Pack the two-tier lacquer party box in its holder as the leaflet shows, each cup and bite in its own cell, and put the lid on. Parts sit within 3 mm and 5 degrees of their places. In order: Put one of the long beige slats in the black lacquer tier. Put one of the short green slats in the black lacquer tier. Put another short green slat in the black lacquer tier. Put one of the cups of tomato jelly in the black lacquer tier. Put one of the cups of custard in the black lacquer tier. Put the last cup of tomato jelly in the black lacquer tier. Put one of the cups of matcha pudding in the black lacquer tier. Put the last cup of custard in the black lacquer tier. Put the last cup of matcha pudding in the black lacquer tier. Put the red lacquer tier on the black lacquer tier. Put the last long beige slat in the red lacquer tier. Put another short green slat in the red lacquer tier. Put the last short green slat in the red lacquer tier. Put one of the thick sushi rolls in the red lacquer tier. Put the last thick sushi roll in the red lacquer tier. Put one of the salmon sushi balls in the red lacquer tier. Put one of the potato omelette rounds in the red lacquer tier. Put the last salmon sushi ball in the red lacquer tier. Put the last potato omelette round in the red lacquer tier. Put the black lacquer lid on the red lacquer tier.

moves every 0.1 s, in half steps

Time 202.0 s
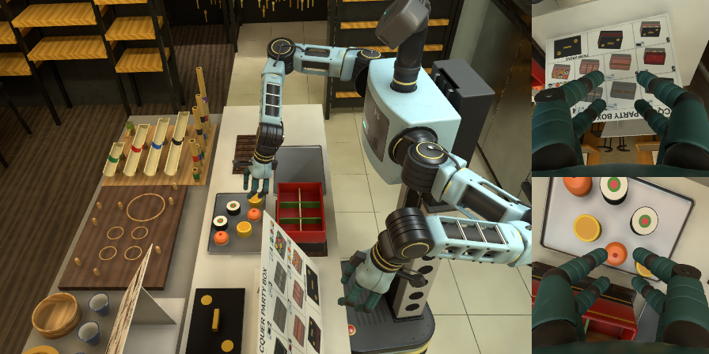C543 R476745497471595492468498595026t518479631i519521631m481521631r481480631e506666572 L537695371467594508477500403034t519525631i519475631m481475631r481525631e626668382

R367556531485466528500
R389564529486470525500
R427562520491478521500
R464554512493486513500
R489534506
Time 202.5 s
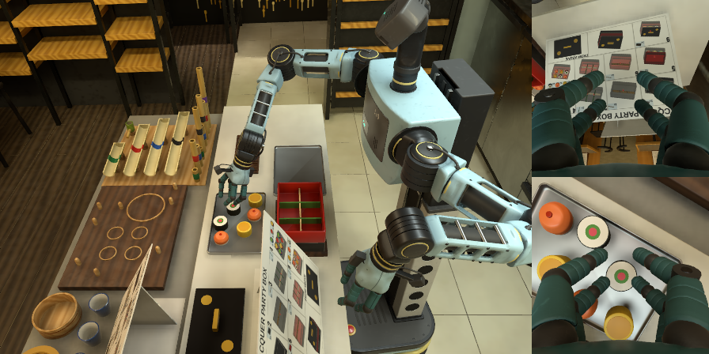C543 R457756501461590479452500588026t518479631i519521631m481521631r481480631e507674576 L537695371467594508477500403034t519525631i519475631m481475631r481525631e626669382

R499518503497498504500
hold
hold
hold
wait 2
Rt500489500i500506500m500507501r500493501
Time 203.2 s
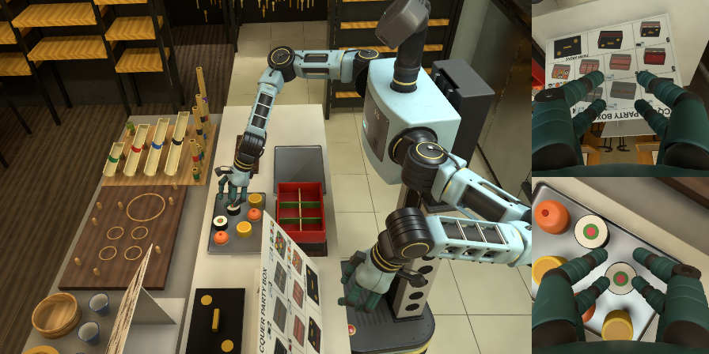C543 R457758501460589478452500588026t518479631i519521631m481521631r481480631e507675576 L537695371467594508477500403034t519525631i519475631m481475631r481525631e626669382

Rt500483502i500510502m500508501r500491501
Rt500482502i500510502m500508501r500492501
Rt500482500i500510501m500507500r500492500
Rt500482499i500510501m500507500r500493500
Rt500482497i500511500m500507499r500493499
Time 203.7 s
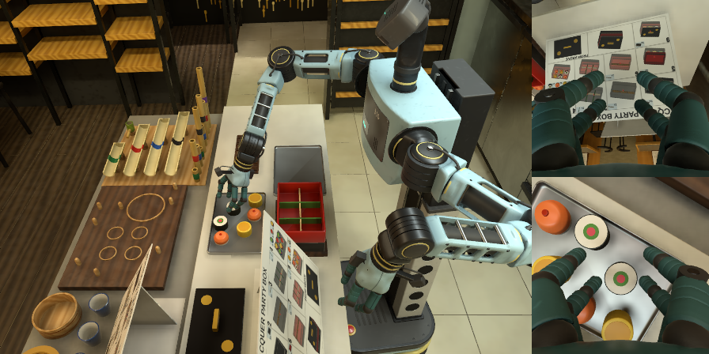C543 R457758501460589478452500588065t518453633i519534633m481531632r481468632e507675576 L537695371467594508477500403034t519525631i519475631m481475631r481525631e626669382

Rt500484497i500511500r500495500
Rt500487497i500511499m500504499
Rt500491498i500511499m500502500r500498500
Rt500492498i500511498
Rt500493498i500511498
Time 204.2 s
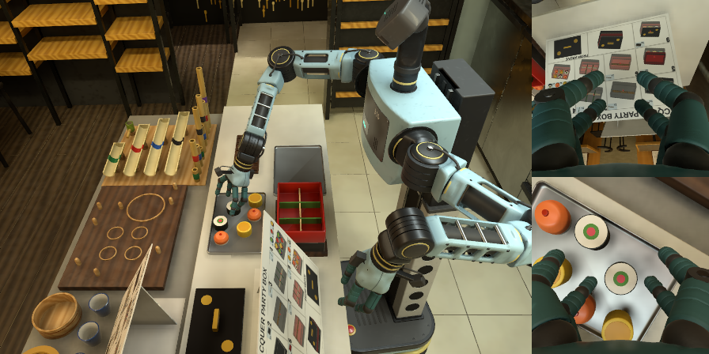C543 R457758501460589478452500588102t518432629i519550633m481537631r481463631e507675576 L537695371467594508477500403034t519525631i519475631m481475631r481525631e626669382

Rt500493498i500511498
Rt500494498i500510498
Rt500494498i500508498
Rt500495498i500507498
Ri500506498
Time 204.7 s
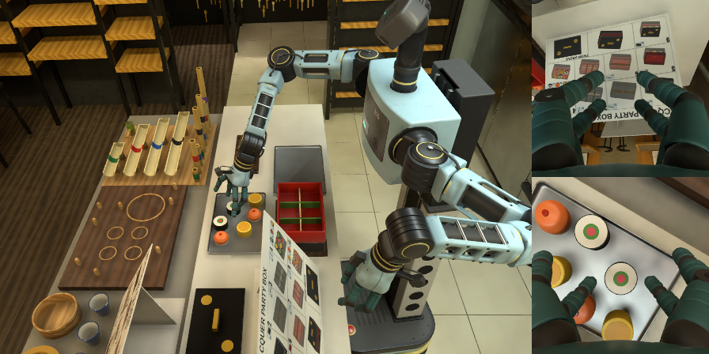C543 R457758501460589478452500588112t518422625i519564630m481537631r481463631e507675576 L537695371467594508477500403034t519525631i519475631m481475631r481525631e626669382

R502498504i500505499
Ri500504499
Ri500503499
Ri500504499
hold
Ri500503499
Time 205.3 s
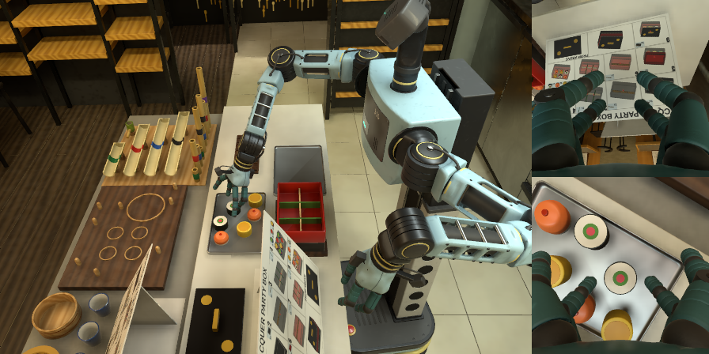C543 R457758501460589478452500588112t518421625i519572628m481537631r481463631e507675576 L537695371467594508477500403034t519525631i519475631m481475631r481525631e626669382

Ri500504499
R501502502i500502499
R501506502i500502499
R502516504i500503499
R504524503i500502499
R504528503i500502499
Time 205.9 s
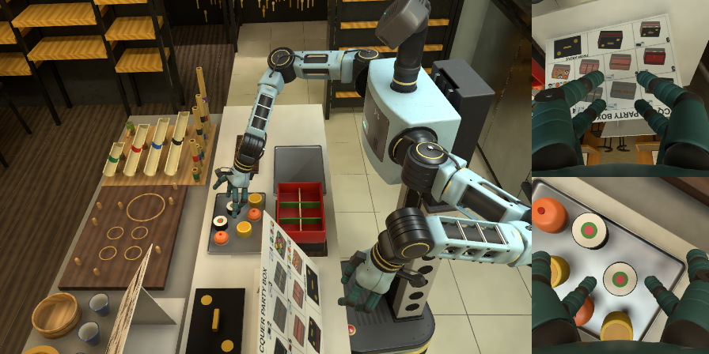C543 R457760501460589478452500588112t518421625i519576626m481537631r481463631e507676576 L537695371467594508477500403034t519525631i519475631m481475631r481525631e626669382

R503524501i500502499
R501518502
hold
Ri500502499
hold
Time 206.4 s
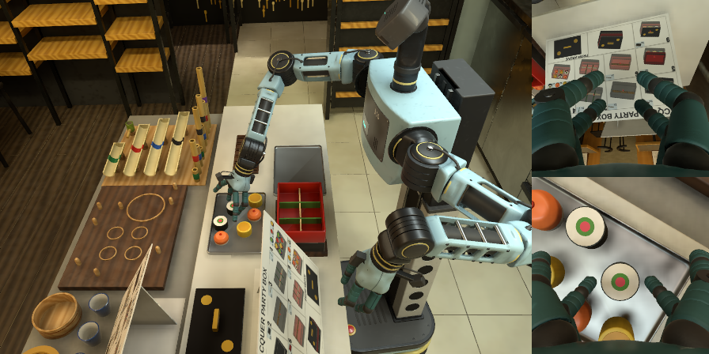C543 R457764501460589478452500588112t518421625i519579624m481537631r481463631e507678575 L537695371467594508477500403034t519525631i519475631m481475631r481525631e626669382

hold
Rm500495500r500506500
hold
Rm500495500
Rm500495500r500505500
Rm500495500r500505500
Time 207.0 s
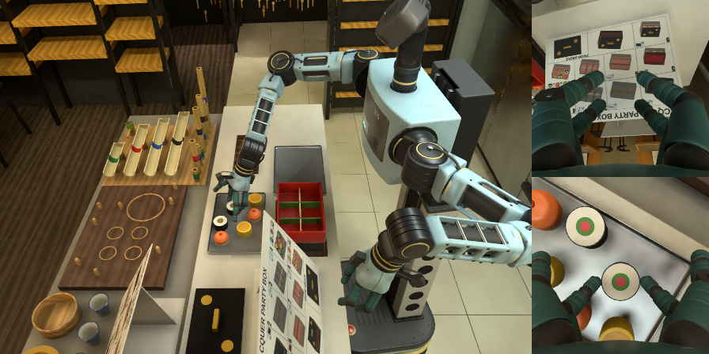C543 R457764501460589478452500588112t518421625i519580624m481531631r481470631e507678575 L537695371467594508477500403034t519525631i519475631m481475631r481525631e626669382

Rm500496500r500505500
Rm500495500r500505500
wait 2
R504486503
R507472501500498500500
R525448491500494500500e500468509
R549432481500492500500e502456517
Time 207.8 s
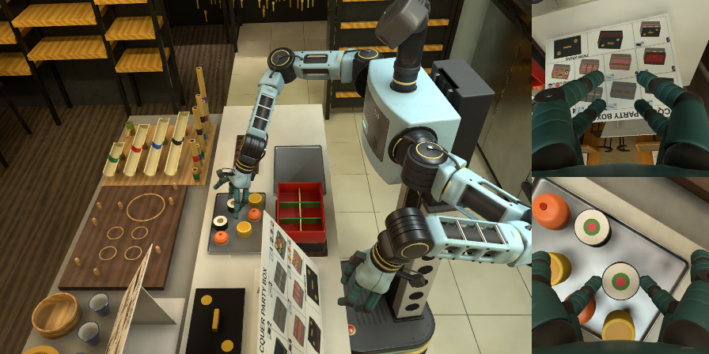C543 R459758501460589478450500587112t518421625i519580624m481530632r481470632e507676576 L537695371467594508477500403034t519525631i519475631m481475631r481525631e626668382

R580420467498488501500e500452513
R602414458498486501500
R614410454500484500500
R617410452500482500500
R619412451500482500500
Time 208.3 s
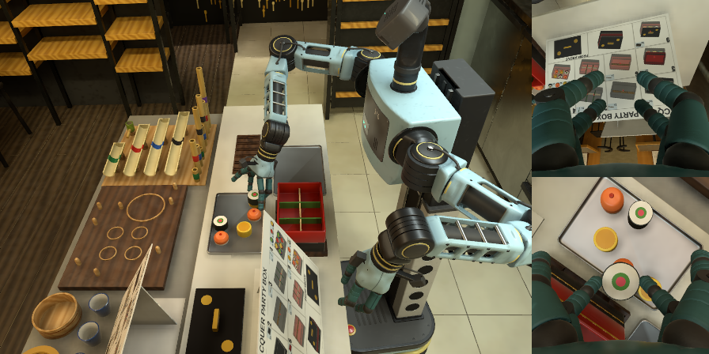C543 R480741492462588473442500581112t518421625i519580624m481530632r481470632e507667578 L537695371467594508477500403034t519525631i519475631m481475631r481525631e626669382

R621414450500482500500
R623424449500482500500
R621442450499482498500e492464455
R597498461499486498500
R566550475499488498500
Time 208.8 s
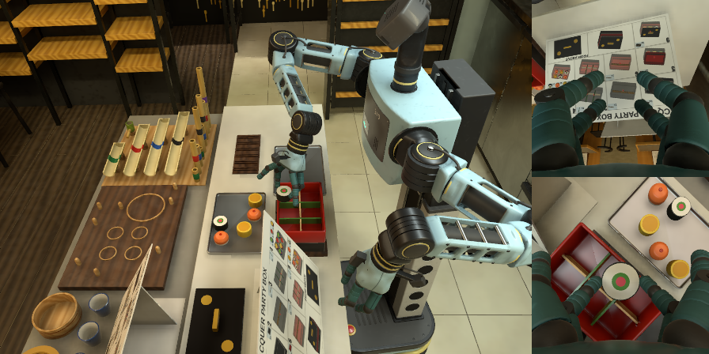C543 R503730482465588469433499574112t518421625i519580624m481530632r481470632e506660572 L537695370467594508477500403034t519525631i519475631m481475631r481525631e626669382

R533572490
R513562500
R505536502
hold
hold
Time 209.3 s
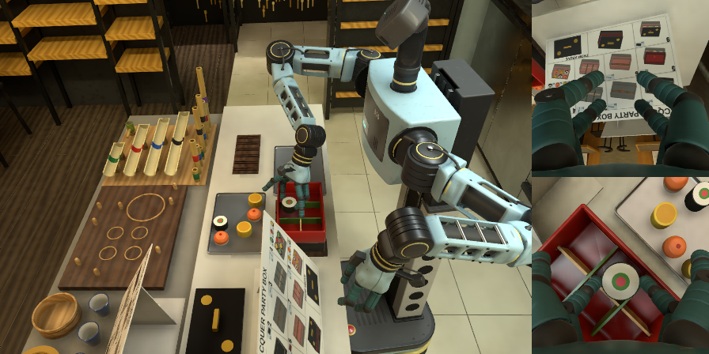C543 R505740481466588467431500572112t518421625i519580624m481530632r481470632e505666568 L537695371467594508477500403034t519525631i519475631m481475631r481525631e626669382

hold
hold
hold
R502504504
R502510504
R502520504
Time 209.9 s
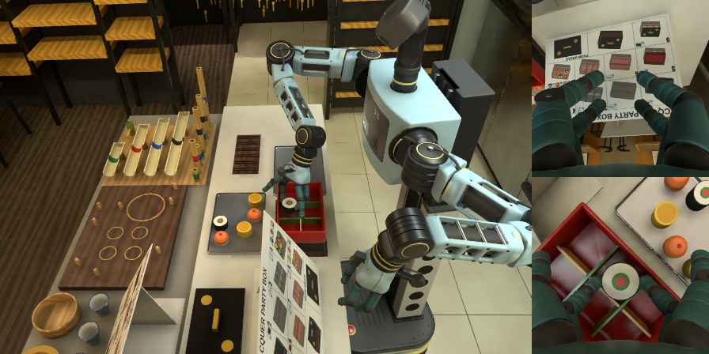C543 R505741481466588467431500572112t518421625i519580624m481530632r481470632e505666568 L537695371467594508477500403034t519525631i519475631m481475631r481525631e626669382

R501526502
R501530502
R501526502
R502522504
R502516504
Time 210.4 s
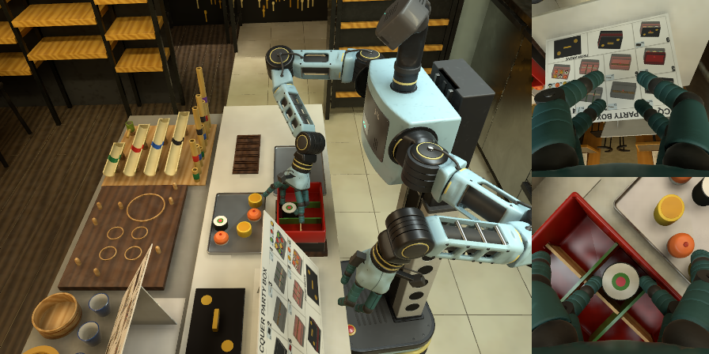C543 R505747481466588468431500572112t518421625i519580624m481530632r481470632e504670567 L537695371467594508477500403034t519525631i519475631m481475631r481525631e626669382

hold
R503504501
hold
hold
hold
Rm500504500r500496500
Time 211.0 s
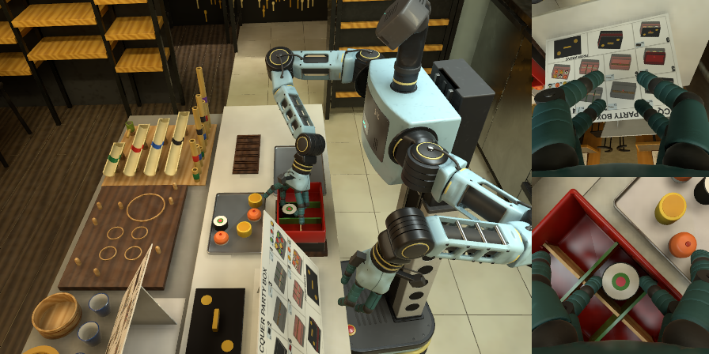C543 R505748481466588468431500572112t518421625i519580624m481530632r481470632e504671567 L537695371467594508477500403034t519525631i519475631m481475631r481525631e626669382

Rm500505500r500495500
Rm500505500r500494500
Rm500503500r500497500
Rm500500499r500500499
hold
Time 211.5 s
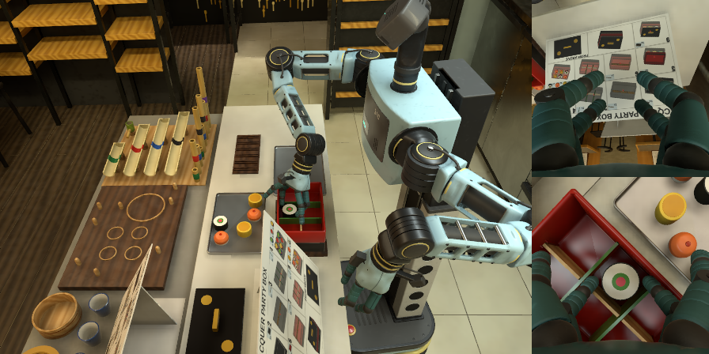C543 R505748481466588467431500572112t518421625i519580624m481535632r481465632e504671567 L537695371467594508477500403034t519525631i519475631m481475631r481525631e626669382

Rm500499500
hold
hold
R501484502
R499466503
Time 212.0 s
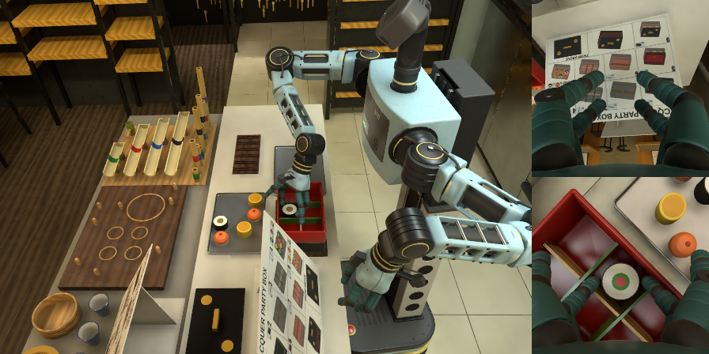C543 R505747481466588468431500572112t518421625i519580624m481534632r481466631e504671567 L537695371467594508477500403034t519525631i519475631m481475631r481525631e626669382

R486434503501494502500
R464418505502486499500
R422444507502476499500m500501499e512452536
R382492508502468499500
R353532509500464500500
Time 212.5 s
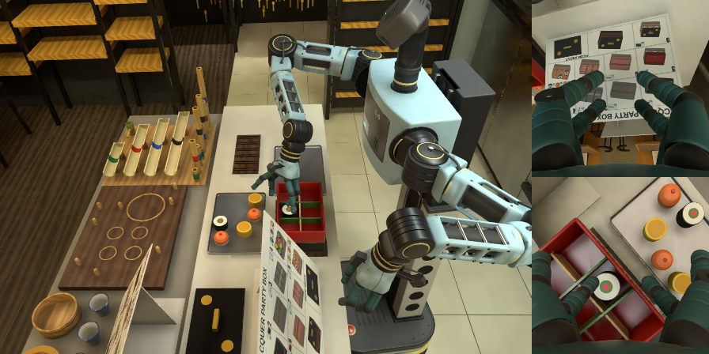C543 R495737481470589465423500564112t518421625i519580624m481534631r481466631e506663572 L537695371466594508477500403034t519525631i519475631m481475631r481525631e626669382

R343552510500462500500
R339560512498460501500
R342560513498460501500
R348560512499462503500
R362556511499466503500
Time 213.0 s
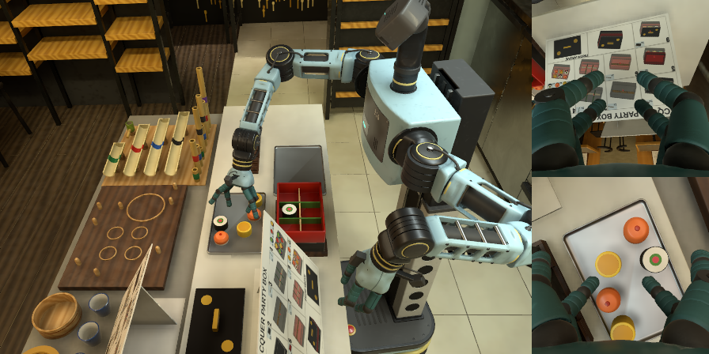C543 R463749482482589459408500540112t518421625i519580624m481534631r481466631e505672569 L537695371467594508477500403034t519525631i519475631m481475631r481525631e626669382

R401554509499474503500
R445548506499484503500
R479534504499492503500
hold
hold
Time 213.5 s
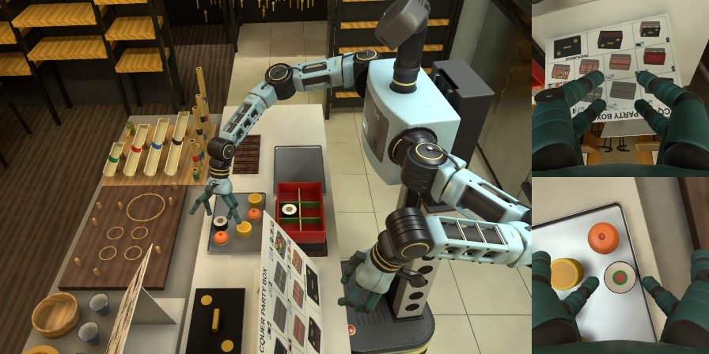C543 R449757483487589456404500528112t518421625i519580624m481534631r481466631e505683561 L537695371467594508477500403034t519525631i519475631m481475631r481525631e626669382

hold
hold
hold
R502506504
R502512504
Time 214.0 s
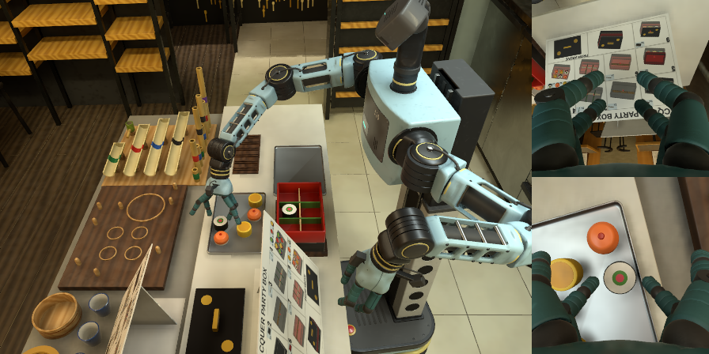C543 R449758483487589456404500528112t518421625i519580624m481534631r481466631e505683561 L537695371467594508477500403034t519525631i519475631m481475631r481525631e626669382

R504522503
R503528501
R503528501
R503522501
R503512501
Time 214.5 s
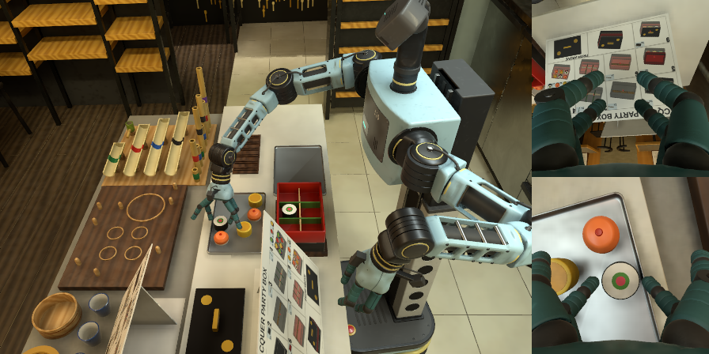C543 R450763483487589456404500528112t518421625i519580624m481534631r481466631e505686560 L537695371467594508477500403034t519525631i519475631m481475631r481525631e626669382

hold
hold
R502500504
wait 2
Rm500497501r500504500
hold
Rm500496500r500504500
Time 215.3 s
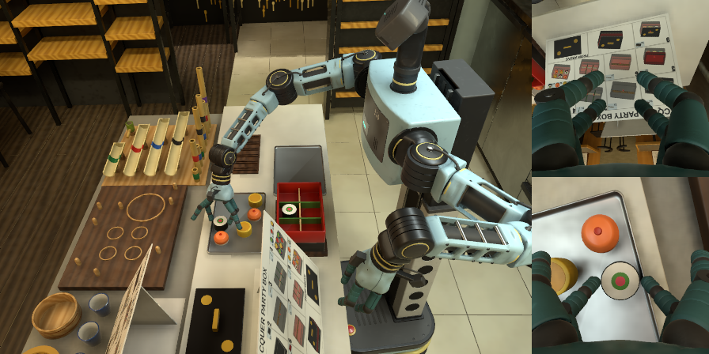C543 R450764483487589456404500528112t518421625i519580624m481532631r481468631e505686559 L537695371467594508477500403034t519525631i519475631m481475631r481525631e626669382

Rm500495500r500504500
Rr500504500
Rm500495500
hold
hold
Rr500504500
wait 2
R503484501500498500500
R507468501500496500500
R532448492500486500500
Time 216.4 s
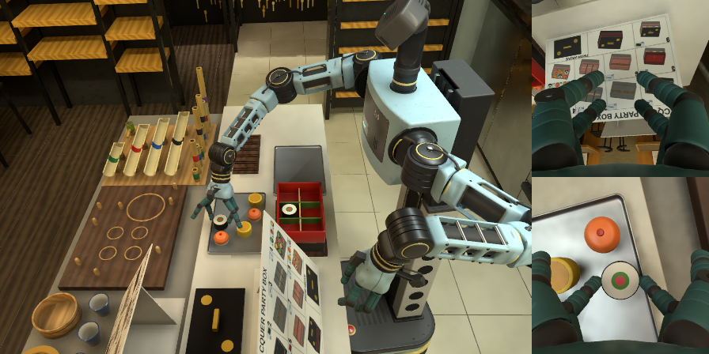C543 R450761483487589456404499527112t518421625i519580624m481530632r481470632e505685560 L537695371467594508477500403034t519525631i519475631m481475631r481525631e626669382

R564434485500474500500
R598426476500462500500
R620420471499454498500e500450538
R634420466499450498500 Le500496500
R638420466499448498500
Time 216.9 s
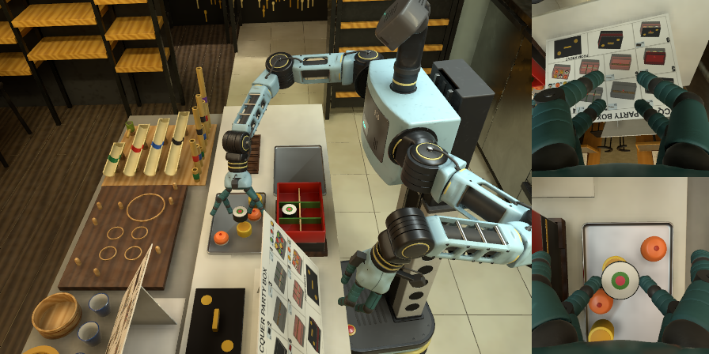C543 R471746477499589454400499499112t518421625i519580624m481530632r481470632e505676568 L537695371467594508477500403034t519525631i519475631m481475631r481525631e626669382

R640420465499448498500
R640420465499448498500
R640420465501448497500
R640420465500448496500
R642422464500448496500
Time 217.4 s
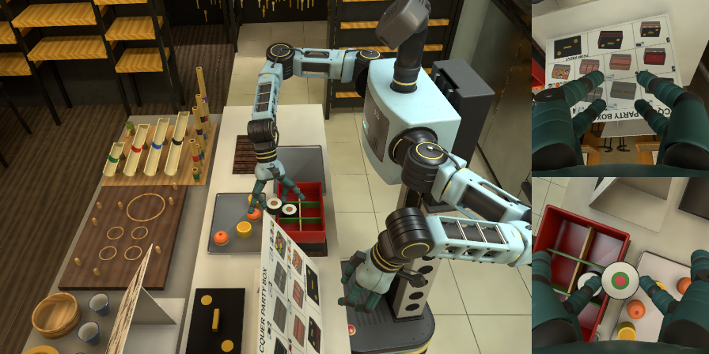C543 R500729470516589457407499464112t518421625i519580624m481530632r481470632e505668568 L537695371467594508477500403034t519525631i519475631m481475631r481525631e626668382

R639428463499448498500
R637462464499448498500e495482451
R627506467499450498500e494504445
R594560478501458497500e494534449
R557594488499470498500e497554459
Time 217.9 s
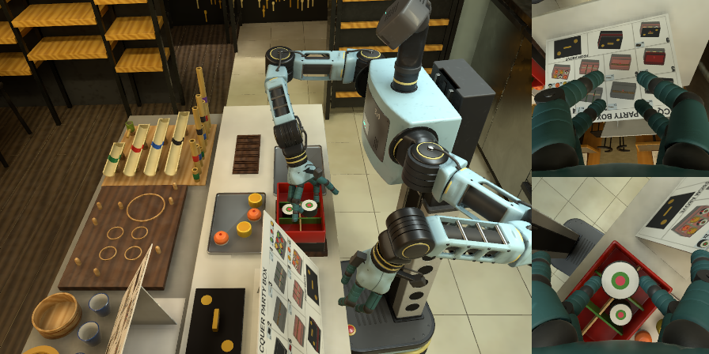C543 R525728463530589465424500435112t518421625i519580624m481530632r481470632e504666559 L537695370467594508477500403034t519525631i519475631m481475631r481525631e626668382

R525594496499482498500e499550476
R510572502
R504540503
hold
hold
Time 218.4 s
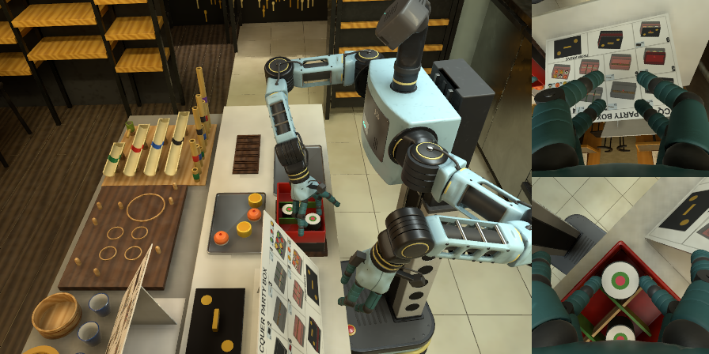C543 R527740463532589467428500431112t518421625i519580624m481530632r481470632e504674556 L537695371467594508477500403034t519525631i519475631m481475631r481525631e626668382

hold
hold
R501504502
R499510503
R500518504
R500526504
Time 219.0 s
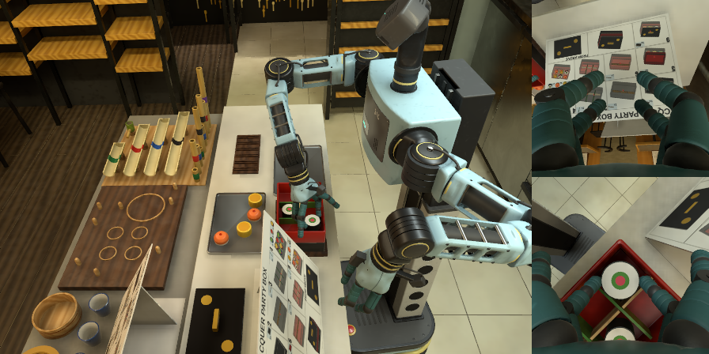C543 R526742463532588466428500431112t518421625i519580624m481530632r481470632e504674556 L537695371467594508477500403034t519525631i519475631m481475631r481525631e626668382

R502528504
R501528502
R501522502
R501516502
hold
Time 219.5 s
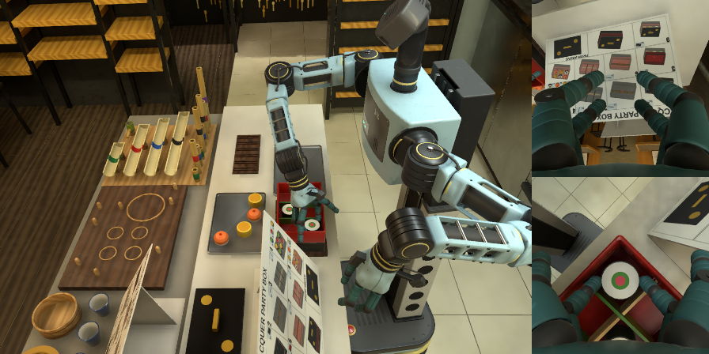C543 R526748463532589467428500431112t518421625i519580624m481530632r481470632e504677555 L537695371467594508477500403034t519525631i519475631m481475631r481525631e626668382

hold
hold
hold
Rm500505500r500495500
hold
Rm500506500r500494500
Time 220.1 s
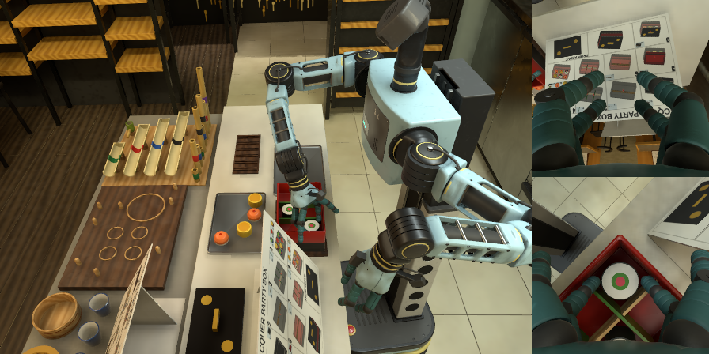C543 R526748463532589466428500431112t518421625i519580624m481534632r481466632e504678555 L537695371467594508477500403034t519525631i519475631m481475631r481525631e626668382

Rm500502500r500498500
hold
Rm500500499r500502499
R501500502
Rr500501500
hold
Rm500500501
Rm500499501
hold
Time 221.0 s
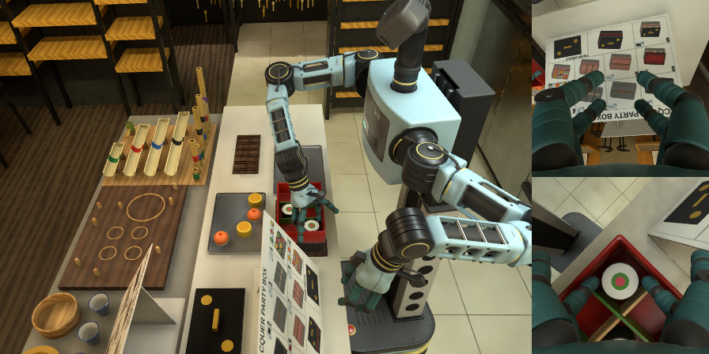C543 R526748463532589466428500431112t518421625i519580624m481533632r481466632e504678555 L537695371467594508477500403034t519525631i519475631m481475631r481525631e626668382

Rm500500501
Rm500501500
R503492501
R503478501m500501499
R496450502500506500500
R486418503500516500500
R454418506500532500500
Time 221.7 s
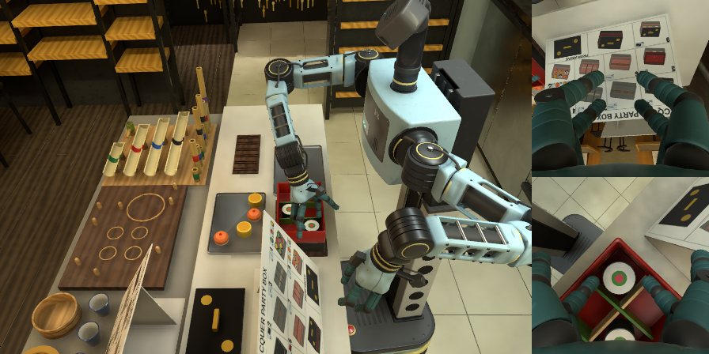C543 R525741463531589466426500433112t518421625i519580624m481534631r481466632e504674556 L537695371467594508477500403034t519525631i519475631m481475631r481525631e626668382

R411446511500550500500
R371486513500562500500e501482533
R349512513500570500500e501494524
R343526515500572500500e500498513
R340530514501574502500
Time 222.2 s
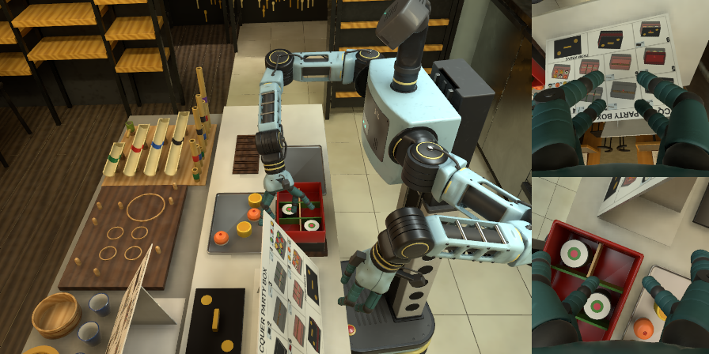C543 R501737464515589456405501469112t518421625i519580624m481534631r481466632e504670562 L537695371467594508477500403034t519525631i519475631m481475631r481525631e626668382

R340532514499574503500
R340532514500574504500
R342534513499572503500
R342534513502572504500
R359548511501572502500r500500499
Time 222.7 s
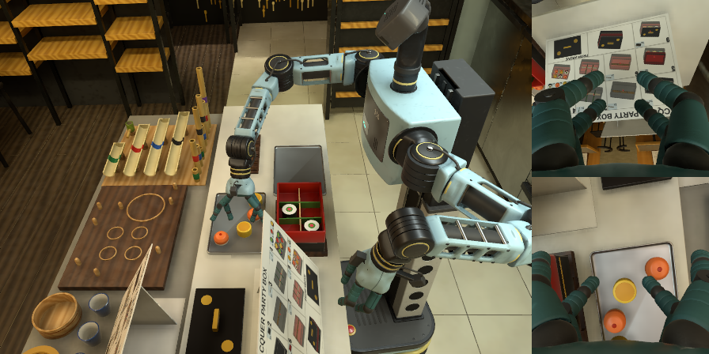C543 R467744466492589455402501520112t518421625i519580624m481534631r481466632e504674558 L537695371467594508477500403034t519525631i519475631m481475631r481525631e626668382

R386570510502568504500
R425582508500554504500
R462574504500532504500
R487552505
R497528504
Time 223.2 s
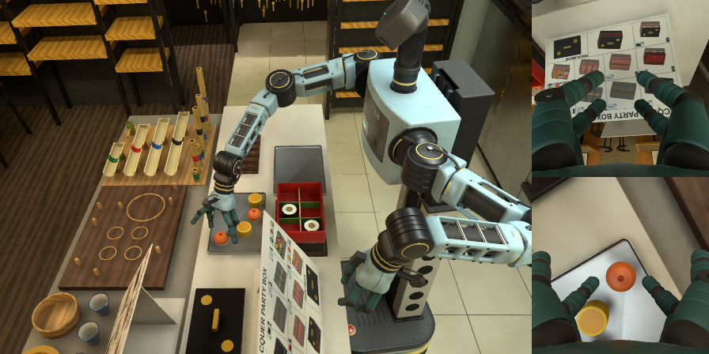C543 R450757467477589461414501552112t518421625i519580624m481534631r481466631e505681548 L537695371467594508477500403034t519525631i519475631m481475631r481525631e626668382

R502512504
hold
hold
hold
R503504501
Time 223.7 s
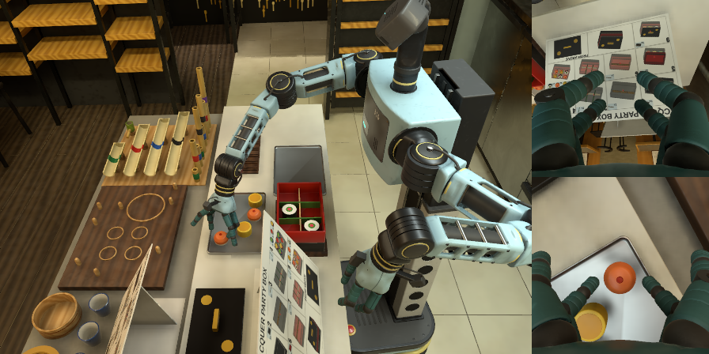C543 R450759468476589461414500552112t518421625i519580624m481534631r481466631e505682547 L537695371467594508477500403034t519525631i519475631m481475631r481525631e626668382

R503510501
R503522501
R503528501
R503528501
R501522502
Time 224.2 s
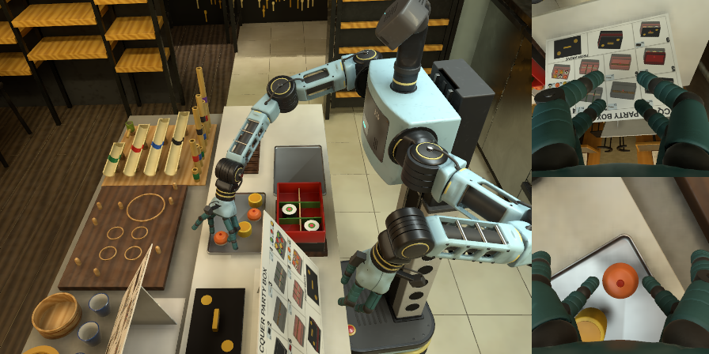C543 R450764467476589461414500552112t518421625i519580624m481534631r481466631e506685546 L537695371467594508477500403034t519525631i519475631m481475631r481525631e626668382

hold
hold
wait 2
Rm500496500r500503500
hold
Rm500496500
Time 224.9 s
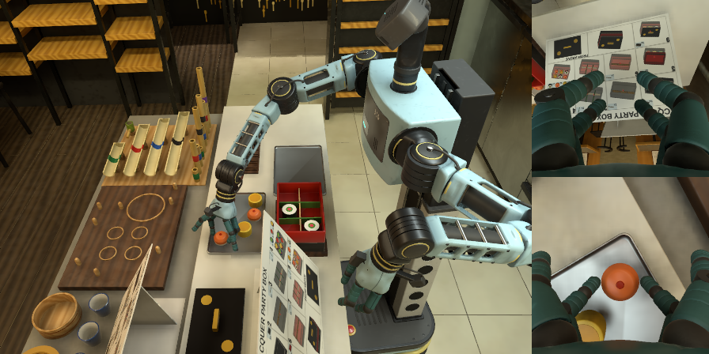C543 R450765467476589461414500552112t518421625i519580624m481531631r481469631e506686545 L537695371467594508477500403034t519525631i519475631m481475631r481525631e626668382

Rm500496500r500503500
Rm500496500r500503500
Rm500496500r500503501
hold
hold
Rm500497500
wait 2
R504488503
R505472502
R518446500500504500500
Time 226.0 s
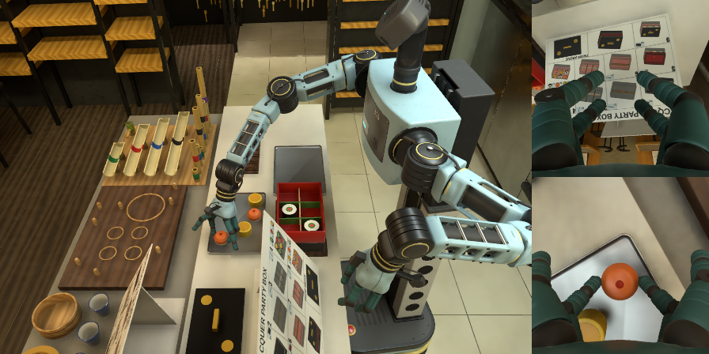C543 R451764467476589461414500552112t518421625i519580624m481529632r481469632e506685546 L537695371467594508477500403034t519525631i519475631m481475631r481525631e626668382

R538424498498508501500
R572416496498512501500e486412534
R605420494498514501500e491406534 Le501492502
R629428491499516498500
R638432491499518498500
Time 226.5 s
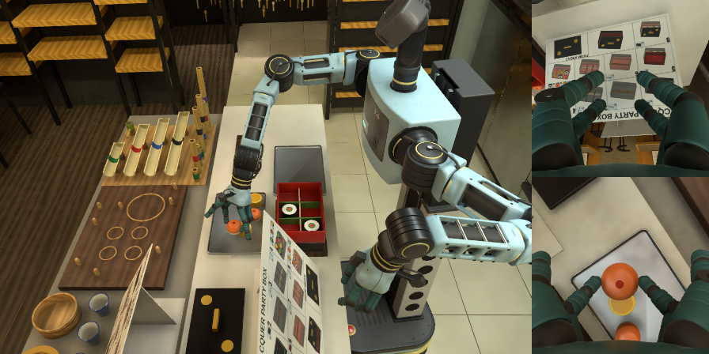C543 R465748466472588462419499558112t518421625i519580624m481529632r481469632e504668553 L537695371467594508477500403034t519525631i519475631m481475631r481525631e626667382

R639432490499518498500
R639432490499516498500
R639432490499516498500
R637440489502516499500
R618478492502516499500
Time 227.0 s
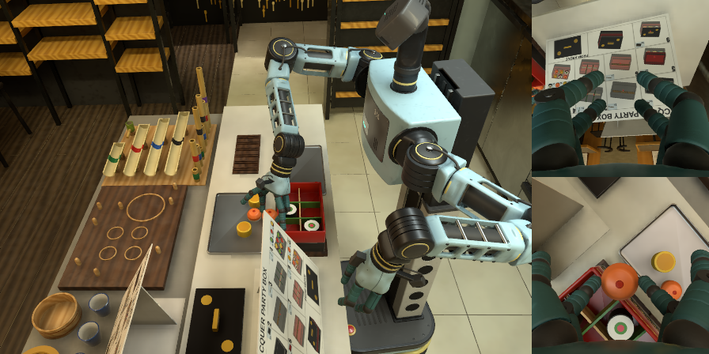C543 R493735464467588465427500568112t518421625i519580624m481529632r481469632e505656553 L537695371467594508477500403034t519525631i519475631m481475631r481525631e626667382

R592520495502512499500
R555544496499508498500
R527546500
R510530502e499514485
R505514504500500500500 Le499508498
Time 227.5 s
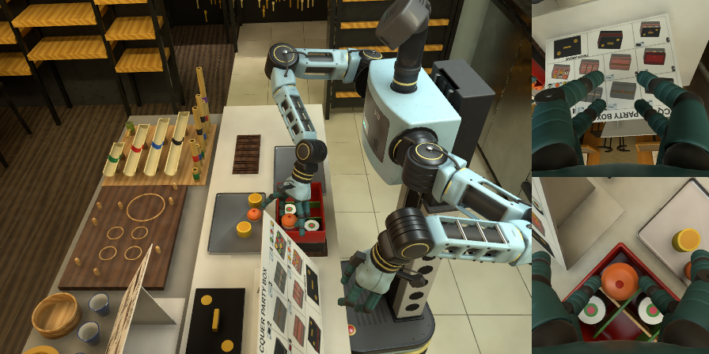C543 R505741463466588468431500572112t518421625i519580624m481529632r481469632e505659547 L537695371467594508477500403034t519525631i519475631m481475631r481525631e626667382

hold
hold
hold
hold
R501504502
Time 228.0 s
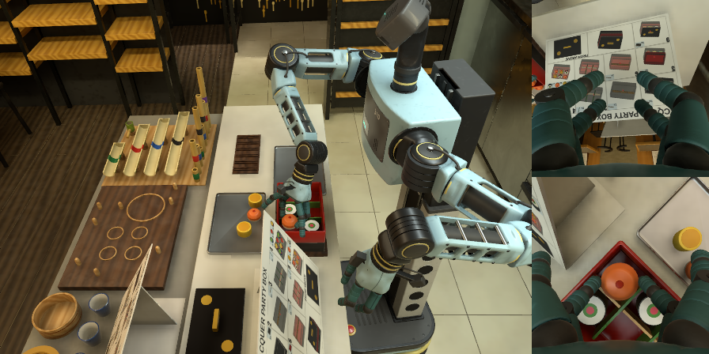C543 R505741463466588468431500572112t518421625i519580624m481529632r481469632e505658547 L537695371467594508477500403034t519525631i519475631m481475631r481525631e626668382

R501510502
R501520502
R499528503
R500530504
R500528504
